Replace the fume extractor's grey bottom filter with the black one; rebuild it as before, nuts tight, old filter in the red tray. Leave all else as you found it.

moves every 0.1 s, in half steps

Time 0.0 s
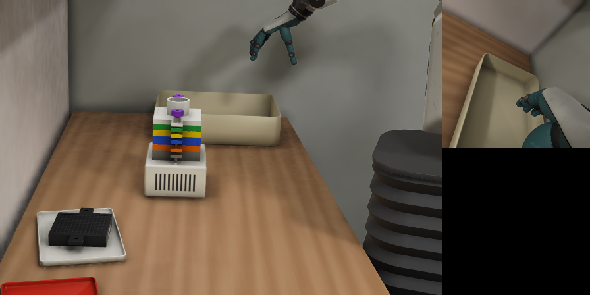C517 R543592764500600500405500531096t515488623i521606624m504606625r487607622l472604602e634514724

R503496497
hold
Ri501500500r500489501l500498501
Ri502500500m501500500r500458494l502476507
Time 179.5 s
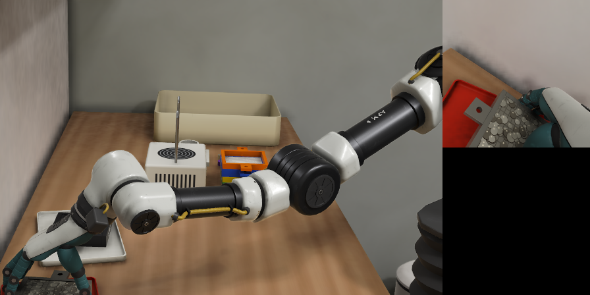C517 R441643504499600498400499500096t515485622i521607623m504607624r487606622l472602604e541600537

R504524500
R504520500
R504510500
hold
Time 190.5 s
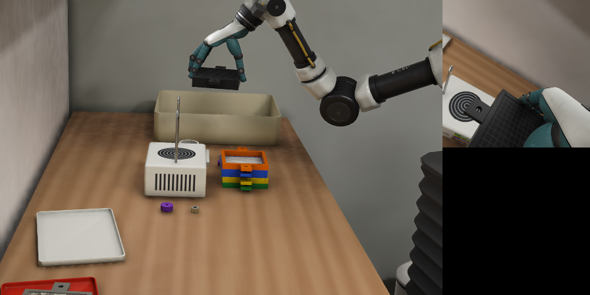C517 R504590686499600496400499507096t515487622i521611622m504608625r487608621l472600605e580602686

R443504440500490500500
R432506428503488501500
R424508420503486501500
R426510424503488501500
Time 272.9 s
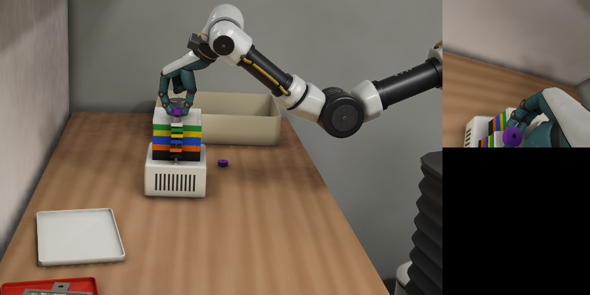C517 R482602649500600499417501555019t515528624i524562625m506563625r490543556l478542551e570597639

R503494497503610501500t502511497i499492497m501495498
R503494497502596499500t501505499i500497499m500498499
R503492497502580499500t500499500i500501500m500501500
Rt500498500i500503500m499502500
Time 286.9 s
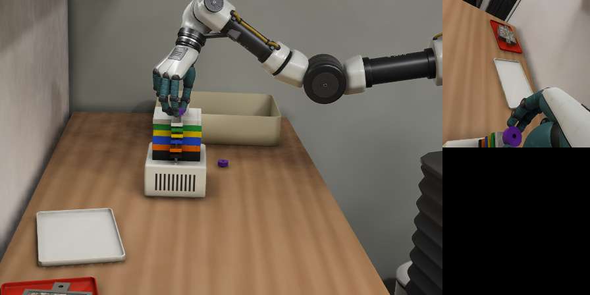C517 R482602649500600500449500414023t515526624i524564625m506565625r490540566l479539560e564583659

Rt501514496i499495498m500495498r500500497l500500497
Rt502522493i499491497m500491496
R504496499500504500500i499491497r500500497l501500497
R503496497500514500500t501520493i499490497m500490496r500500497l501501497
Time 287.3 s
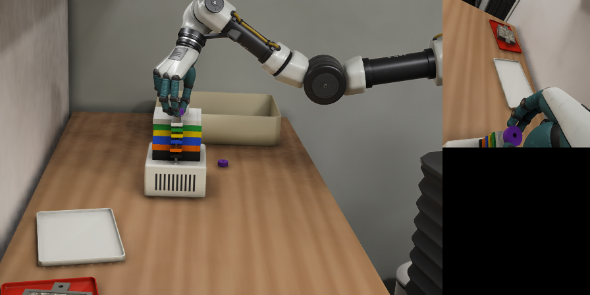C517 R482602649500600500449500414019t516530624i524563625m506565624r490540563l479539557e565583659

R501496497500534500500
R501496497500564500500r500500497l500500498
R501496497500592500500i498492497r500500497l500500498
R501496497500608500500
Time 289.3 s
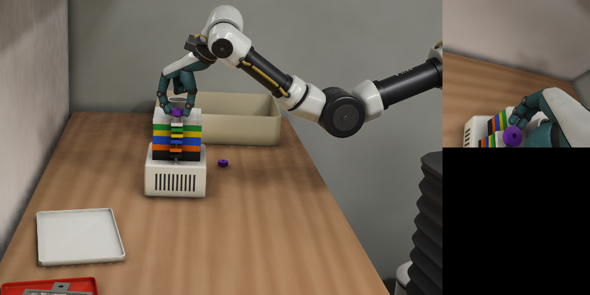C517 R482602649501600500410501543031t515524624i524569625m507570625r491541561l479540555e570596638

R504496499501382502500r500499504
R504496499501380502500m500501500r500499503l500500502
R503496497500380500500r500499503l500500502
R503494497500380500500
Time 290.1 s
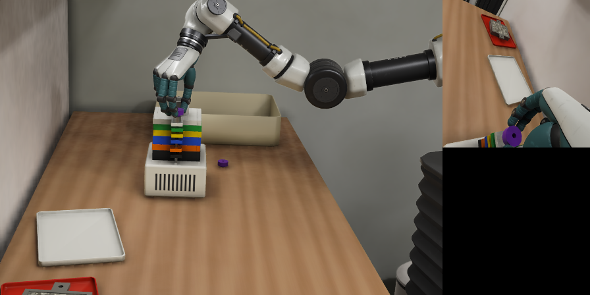C517 R482602649500600500442500418024t515527624i524565625m507567625r490540566l478539559e565585659

R506496498500504500500t500499500i500501500m500498500
R504496499500550500500t501507498i500497500m499497499r500500499l501501499
R502496499500582500500t502516495i499493498m499494497r500500497l501501498
R502496499500602500500t502522493i499490497m499491496l501501497
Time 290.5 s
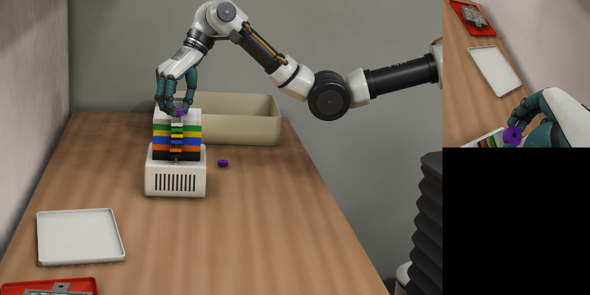C517 R482602649500600500424500435021t515529624i524565625m506565625r490540565l479539558e567592658

R503496497500612500500t502520494r500500497
R501496497501618502500i498490497m500491497r500500497l501500498
R501496497501620502500t502519494i498490497r500500497l500500498
R501496497502620499500r500500497l500500498
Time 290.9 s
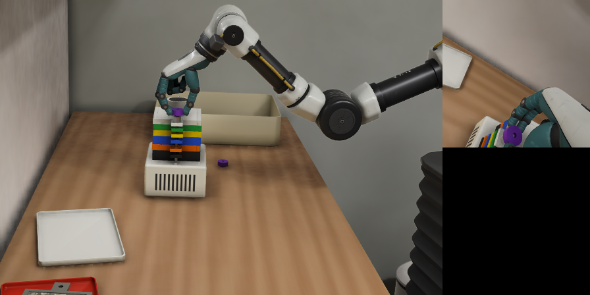C517 R482602649500600499402500518019t515530624i524564625m506564624r490540561l479540555e571600645

R500496500502618499500r500500497l500500498
R500494500502616499500
R502494499502612499500t502516495i499492498m500493498l500500498
R502494499502600499500t501506498i500497499m500498499l500501500
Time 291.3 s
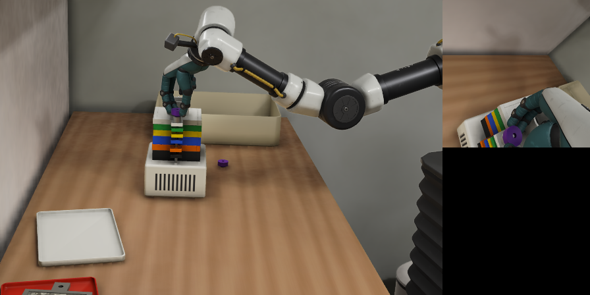C517 R482602649500600499443501582020t514529624i524564625m506564625r490540559l478540553e569591634

R502494499502578499500t500499500i500501500m500501500r500500501l500500501
Rt500497500i500504500m500503500
R504496499500500500500t501497500i500505500m500504500
R504496499500460500500
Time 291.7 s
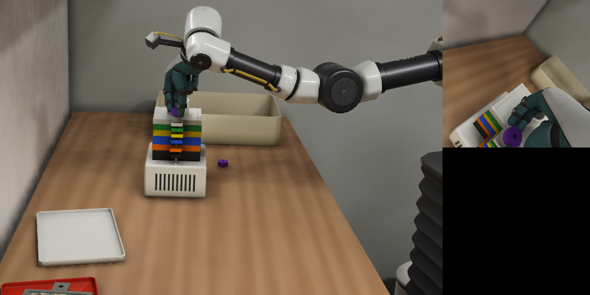C517 R481602649500600500463500593026t514526624i524567625m506567625r490540560l478540554e566581632

R504498499500432500500i500501500
R504498499500408500500t500498500i500501500m500502500r500500502l500500502
R504498499500392500500r500501503l501499504
R504494500501384502500t500498501i500502501r500500504
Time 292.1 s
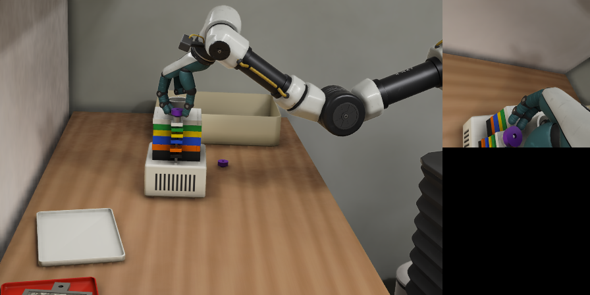C517 R482602649500600499413501550031t514524624i524569625m506570625r490540562l479539557e570595636

R504494499501382502500m500501501r500501503
R504496499501382502500r500500502l500500502
R503496497500382500500t501500500r500500502
R504496499500380500500
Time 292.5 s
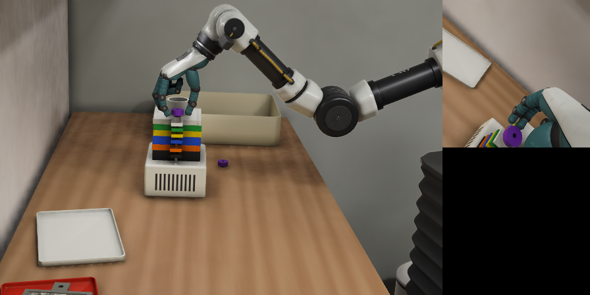C517 R482602649500600501404500472033t515523625i524571626m506570626r490540565l479539559e570599650

R504494499500380500500t501502500i500498500m500498500
R504496500499392498500t500505500i500494500m500494500
R504494499497412499500t500505500
R506496498497448499500t500505500i500494500m500494500
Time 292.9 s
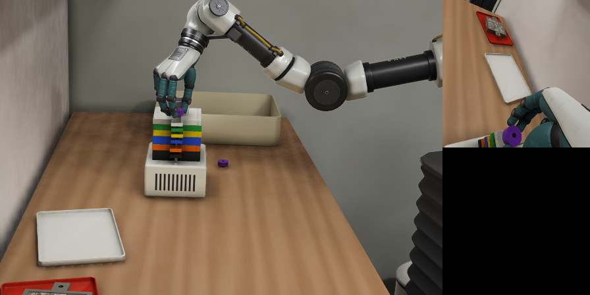C517 R482602649500600500443500418024t515526625i524565626m506565626r490540566l479539559e565587659

R506496498498486501500t500501500i500498500m500499500
R504496499500532500500t500508498i499496499m500497498r500500499
R502496499500570500500t501516495i498493497m500493496r500500497l501500498
R503496497500596500500t502522492i498490496m499489495
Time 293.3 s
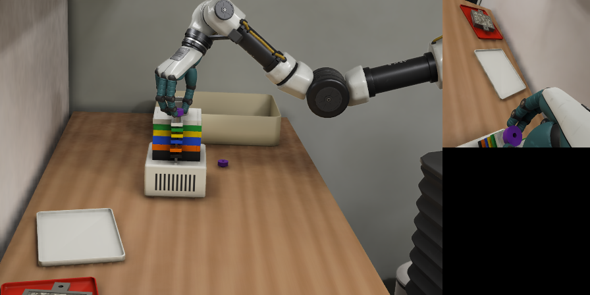C517 R482602649500600500423500436020t515529624i524563625m506564625r490540564l479539558e567590658

R501496497501610502500t502521493r500500497l501501497
R501494497501616502500t502521493i499489497m499489496r500500497
R500494500500620500500l501500498
R500494500500620500500r500500497l500500498
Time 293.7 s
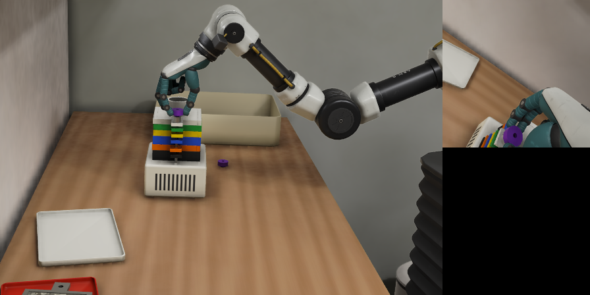C517 R482602649500600499400500510019t515529624i524562625m506564625r490540561l479540555e571600647

R502494499502620499500i498490497l500500498
R502494499502616499500
R502494499502614499500t502520494i498491497m500490496r500501497l500501498
R503494501502604499500t501510497i499496498m500495498r500500499l500500499
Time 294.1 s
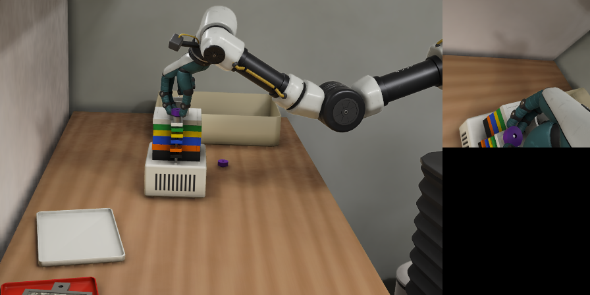C517 R482602649500600499437501577019t515529624i524562625m506564625r490541558l479540553e569592635

R504494500503588501500t500501500i501500500m499500500r500500501l500500501
R504494500503562501500t500498500i500502500m500502500
R504494500501532502500t500497500i500504500m500504500
Rt500495500i500507500m501506500r500500502l500500502
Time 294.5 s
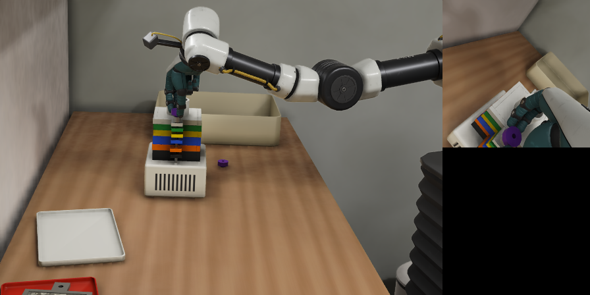C517 R482602649500600500469500595025t515525624i524565625m506566625r490540560l479540554e566580631

hold
Rt500498500i500504500r500500502l500500503
R502498499500498500500m500505501r500500502l500500502
R502498499499490498500
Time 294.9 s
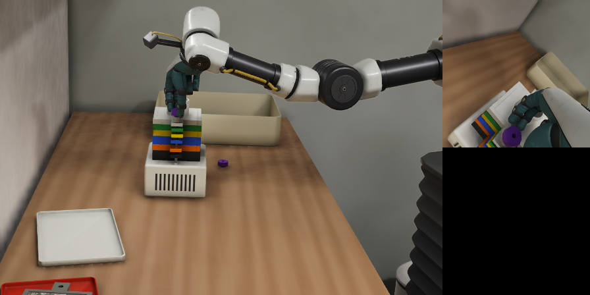C517 R482602649500600500468500595032t515523624i524570625m506569625r491540563l478540557e566580631

R502498499499478498500m500505501r500500502l500500502
R502498499500452500500r500500502
R504498499500430500500
R504498499500408500500r500500502
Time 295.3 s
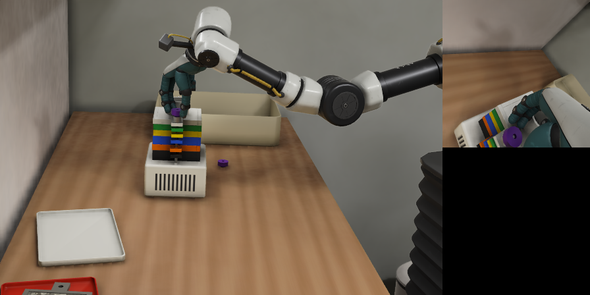C517 R482602649501600500436501577034t515523624i524570625m506573626r491540565l478540559e568589633

R504496499500394500500m500499500l501499501
R504496499500386500500
R504496499500382500500m500498499
R503496497500380500500
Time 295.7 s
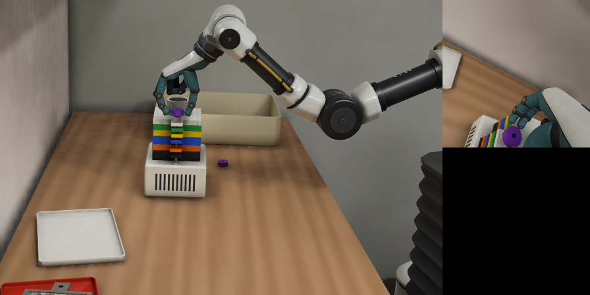C517 R482603649501600500400501510033t515523624i524570625m506571625r491540566l479539560e571599643

R503496497498380501500m500499500
R504494499498380501500
R504494499498382501500t500502500i500499500m500499500
R504496499498396501500t500505500i500496500m500495500
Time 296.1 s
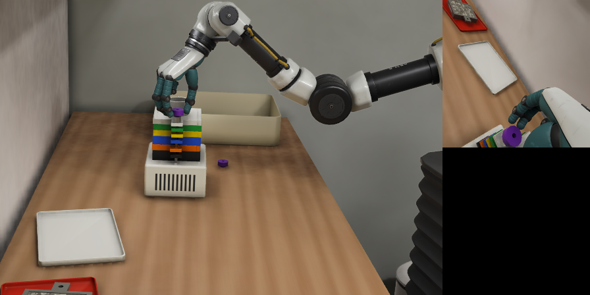C517 R482603649500600501424501435032t515524624i524570625m506570625r491540566l479539560e568594656

R504496499497414499500
R506494498497450499500t500504500i500496500m500495500
R506494498500492500500t500504500i500496500m500495500
R504496499500536500500t500499500i500496500
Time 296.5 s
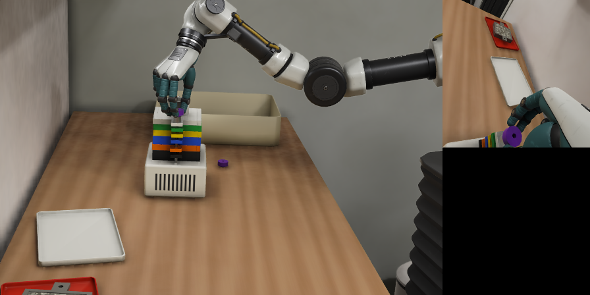C517 R482602649500600500445500416023t515527625i524565625m506565625r491540566l479539560e565584659

R501496497500572500500t501506499i499499500m500498499l500500499
R504498499500598500500t502515496i499496499m500494497r499500497l500500498
R504496499500612500500t502523492i498493497m500491495l501500497
R501496497500618500500i499492497m499490496r500500497
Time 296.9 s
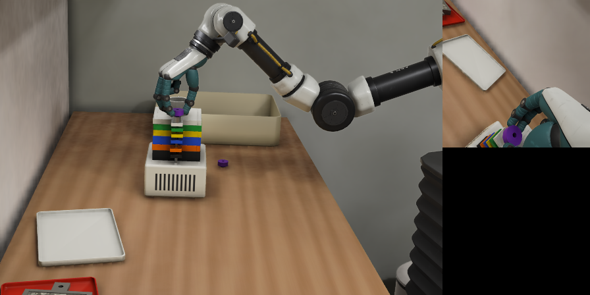C517 R482603649501600499404500471019t515530624i524564625m507565625r490540563l479539558e569597654

R501496497502620499500t502521493i499490497m499488496r500500497l501501497
R501494497503620501500
R499494498503620501500r500500497l500500498
R501494497502618499500r500500497l500500498
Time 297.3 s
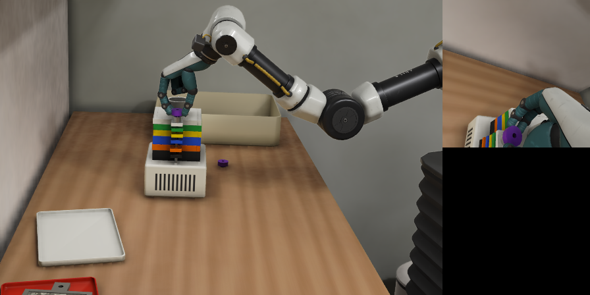C517 R482603649500600499409500541019t515529624i524562625m506564625r490540561l479540555e571598640

R501494497502612499500
R502494499502602499500t501511497i499496499m500495498r500500499
R502494499502586499500t501500500i500501500m500499500r500500502l500500501
R502494499502556499500t500498500i500502500m500502500r500500502
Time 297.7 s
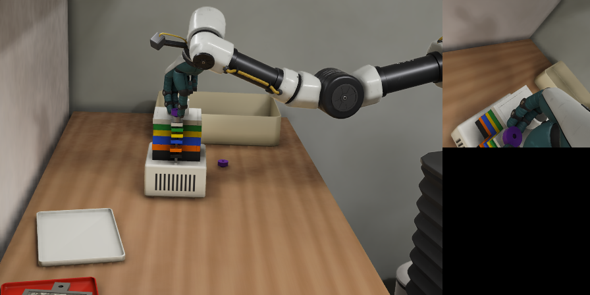C517 R481602649500600499461500592021t514527624i524563625m506564625r490540560l479540554e567585632

R504496499502516499500t501496500i500504500m500504500
R504496499502476499500t501496499i500506500m500506499r500500502l501500502
R504496499500442500500t501496500m500505500l501499502
R504496499500418500500t500498500r500500502l501499502
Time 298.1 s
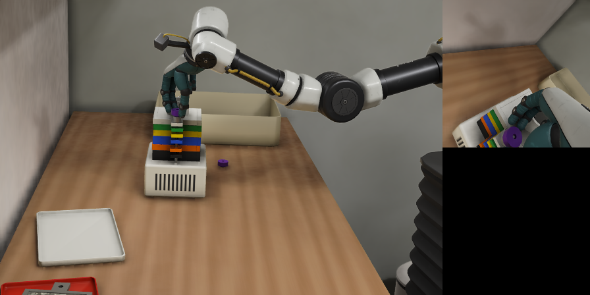C517 R481602649500600500443500582032t515523624i524569625m506570625r490540562l479539556e568587632

R504498499500400500500i500502501r500500502l500500502
R504496499500388500500r500500502l500500502
R504496499500382500500m501500500r500500502
R504496499500380500500l500500502
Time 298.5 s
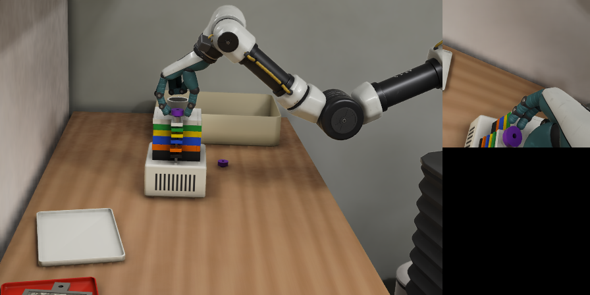C517 R482603649501600500402501520033t515523624i524570626m506571625r491540565l479539558e571598641

R504496499500380500500r500500502
R504494499500382500500
R504494499498382501500
R504496499497388499500t500504500i500494500m500495500
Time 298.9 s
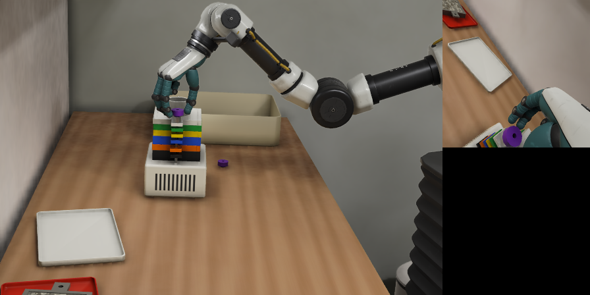C517 R482603649500600501418501443033t515523624i524570626m507571625r491540566l479539560e568595655

R504496499497404499500
R504494499498430501500t500504500i500493499m500495500
R504494499498472501500t500503501m500495500
R504494499500514500500t500501500
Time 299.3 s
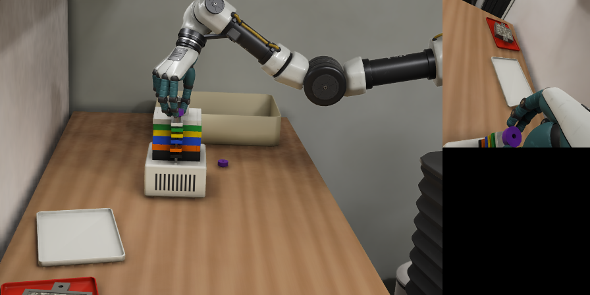C517 R482602649500600500446500416023t515526624i524564625m507565625r491540566l479539560e565584659

R504496499500556500500t500505499i499496499m499498499r500501499l500500499
R504498499500586500500t501514496i498492498m499494497r500500497l500500497
R504496499500606500500t502519494i498490497m499492496l501500497
R501496497500616500500t503520493i498489496m500491496r500500497
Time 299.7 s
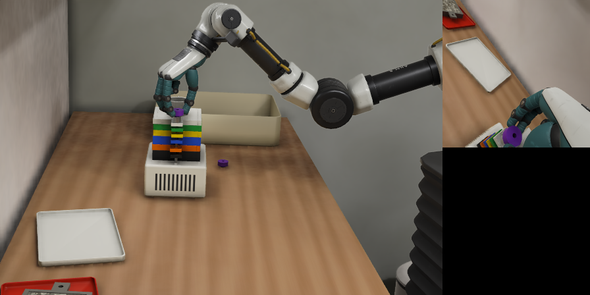C517 R482603649501600500408500462020t515529624i524563625m506563625r491540564l479539557e569596655

R501496497500618500500r500500497l501501497
R501496497502620499500t503521493i498487496m500490496
R501494497502620499500r499500497
R501494497502616499500r499500497l500500498
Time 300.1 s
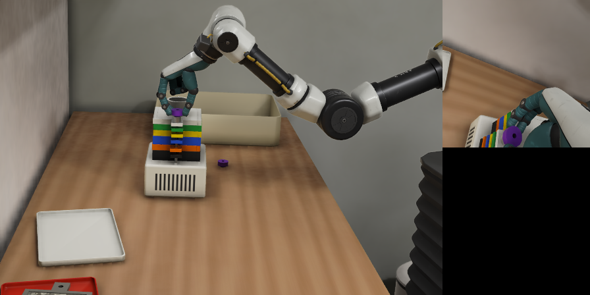C517 R482603649501600499409501541019t514528624i524563625m506563624r490540560l479540554e571598641

R502494499503614501500
R502494499502608499500t503516496i498491498m500493498
R501494497502594499500t501506499i499497499m500498499r500500501l500500501
R504494499502574499500t500499500i500501500m500501500
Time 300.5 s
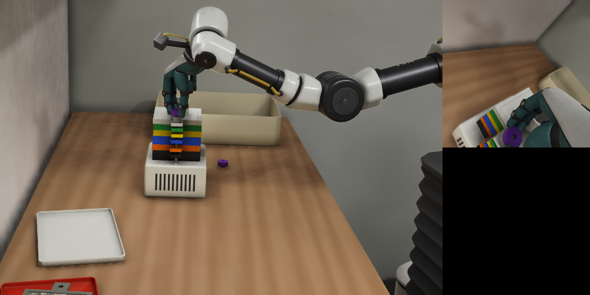C517 R481603649500600499456500590021t513527624i524563625m507563625r490540559l479540554e568586633

R504496499502536499500t501497500i500504500m500503500
R504496499502496499500t501496500i500505500m500505500
R504496499500456500500t502496500i500507500m500506500r500500502l501500502
R504496499499430498500t501498500i500505500r500501504l501499503
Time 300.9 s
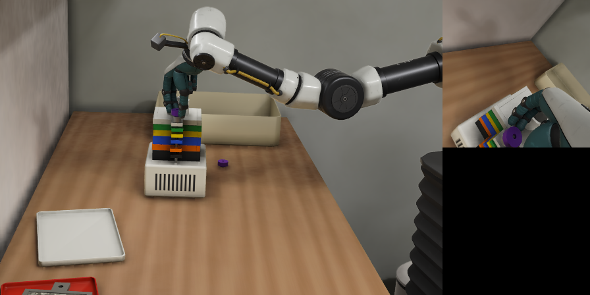C517 R481602649500600500448500586031t515523624i524569625m507569625r490540561l479540555e567585632

R504498499499408498500
R504496499500394500500r500501503l500499502
R504496499500386500500r500500502l500500502
R504496499500382500500r500500502
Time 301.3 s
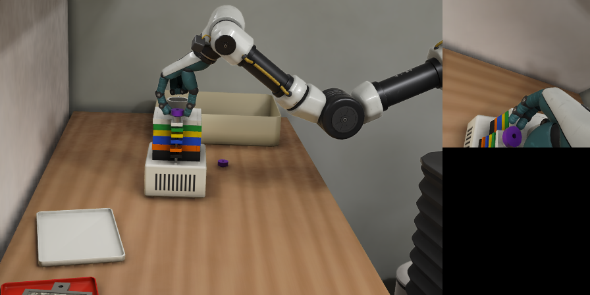C517 R482603649501600500408501540033t515523624i524571625m507570625r490540565l479539558e570598639

R503496497500380500500l500500502
R504496499498380501500
R504494499498380501500
R504494499498380501500t500502500i500498500m500498500
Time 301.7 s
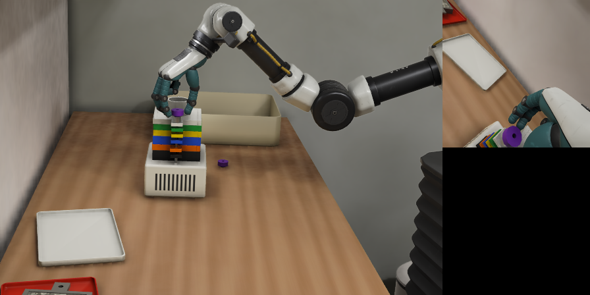C517 R482603649500600501413501451033t515523624i524571625m507570625r490540566l478539560e569597654

R504496499498396501500t500504500i500495500m500495500
R504496499497414499500t500504500
R506496498497446499500t500504500i500495500m500495500
R506494498498474501500t500501500i500496500m500496500
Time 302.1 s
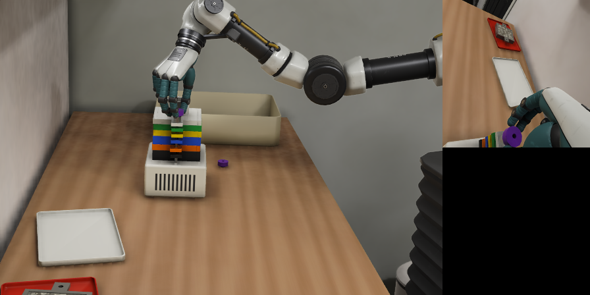C517 R482603649500600500448500414024t515526624i524565625m507565625r490540566l478539560e565583659

Rt500504499i500499499m500499499l500500499
Rt501512497i499496498m500496498r500500498l501501498
Rt502520494i499492497m499493496r500500497l501500497
R502496499500504500500t502521493i499491497m499491496l501501497
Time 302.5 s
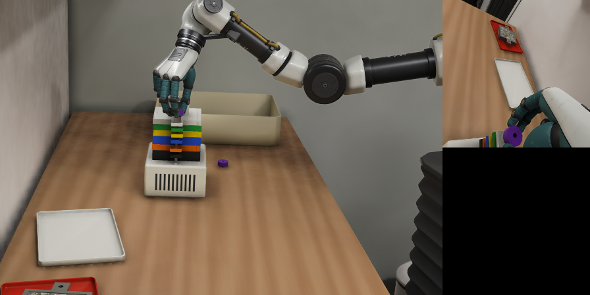C517 R482603649500600500449500414020t516529624i524563624m506564624r490540564l479539557e564583659

R501494497500512500500t501520494i499490498m499490497r500500497
R501494497500530500500t500517495i499492498m500491497r500500497l501500498
R501494497502558499500t501519494i498491498m500490497l500500498
R501496497502586499500m500491496r500500497l500500498
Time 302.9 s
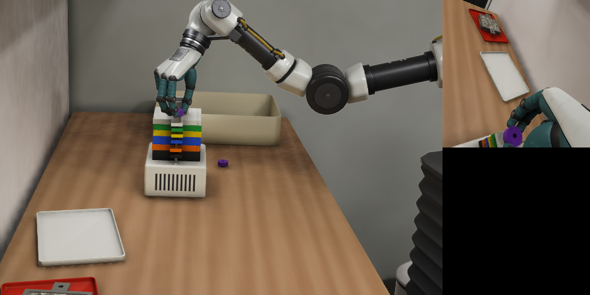C517 R482603649501600500428501430019t516529624i524562625m506563625r490540561l479540555e566588659

R501496497501606502500t501522493i498490497m499489496l500500498
R502496499501616502500r500501497l500501498
R502496499500620500500
R500496500502620499500
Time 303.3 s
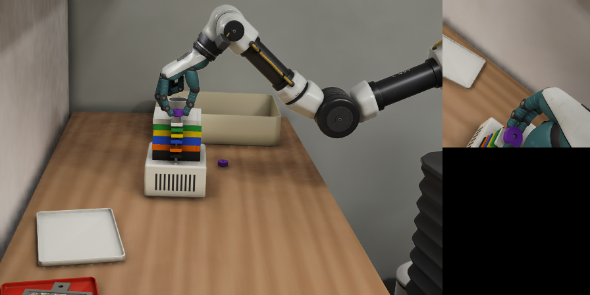C517 R482603648501600499400501501019t515529624i523562625m506563625r490541558l479541553e570599648

R500496500502618499500t501521493r499501498l500501498
R502494499502618499500
R503494501503616501500t501520494i499492497m500491496
R503494501503608501500t501515496i499494498m500493497r500501500
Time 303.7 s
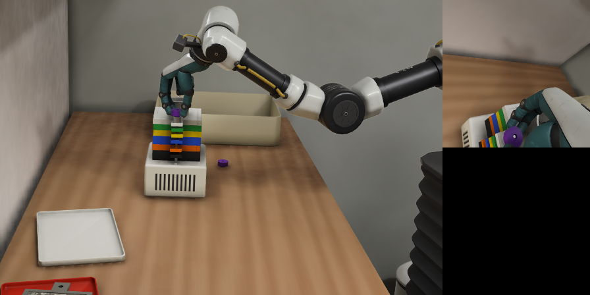C517 R481603649501600499425501566019t514529624i523562625m506563625r490542556l478542551e570594635

R504494500503592501500t501505499i500498499m500497499r500500501
R504494500502574499500t501499500i500501500m500501500l500500501
R504494500500536500500t501497500i500503500m500503500
R504496499500496500500t500496500i500505500m500505500
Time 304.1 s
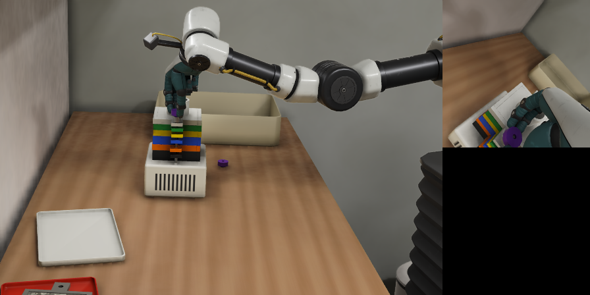C517 R481602649500600500464500593024t515525624i524564625m506565625r490542557l478542552e566580631

R504498499500456500500t500496500i500507501m500506500r500499504l500500502
R504498499500430500500l501498505
R504498499500408500500t500499500l501499503
R504496499500394500500r500500502l501497504
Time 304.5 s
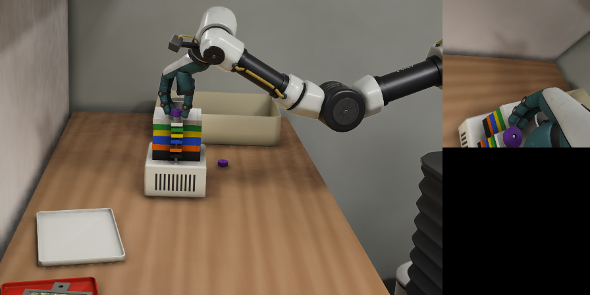C517 R482603649501600500423501564033t514522624i524570626m506571625r490541561l478540555e569592635

R504496499500386500500r500500502l501499503
R504496499500382500500r500500502
R503496497498380501500r500500502
R504496499498380501500r500500502l500500502
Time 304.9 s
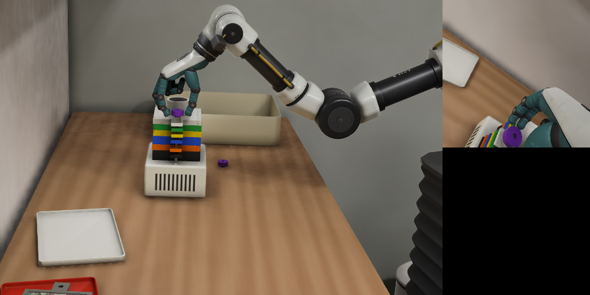C517 R482603649501600500401501489033t514523624i524570626m506571625r490541564l479539558e570599647

R504496499498380501500r500500502
R504494499498382501500t501502500i500496500m501498500r500500502
R504496499498396501500t501505500i500494500m501495500
R504494499498414501500i500493500m500495500
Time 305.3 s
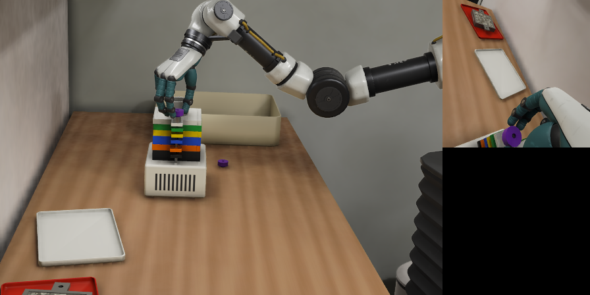C517 R482603649500600500435500424026t515526624i524566626m507568625r490541566l479539560e567590658

R504496499499452498500t500504500m500495500
R504494499500492500500t500501500m500496500
R504496499500538500500t500506499i499496499m500498499l500500499
R504496499500572500500t500512497i499493498m500496498r500500497l501500497
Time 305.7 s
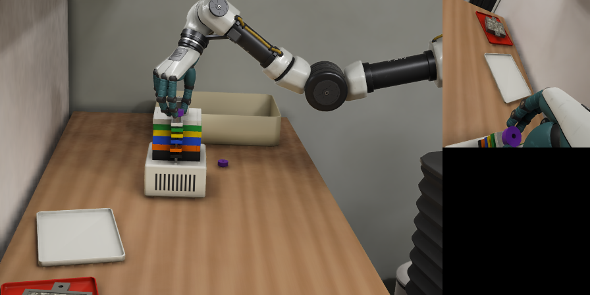C517 R482603649501600500433501425022t515527624i524563626m507565625r490541566l479539559e565587659

R504496499500598500500t501514496i499492497m499495497
R503496497500612500500t502514496i499491497m499494497r500500497
R501496497501616502500t502516495i498491497m499492497r500500497l501500497
R501494497501620502500t502518494i498490497m500492497
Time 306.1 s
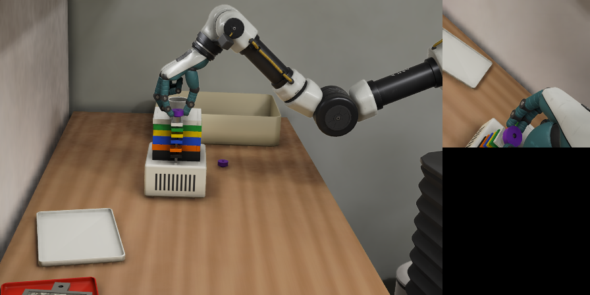C517 R482603649501600500402500481020t515529624i524562625m506564624r490541562l479539556e570599650

R501494497502618499500t503520494i498489497m500491497r500500497
R502494499502620499500i498489496r500500497l500500498
R502494499502616499500t503521493i498488496m500490496l500500498
R502494499502612499500t503520493r500501497l500501498
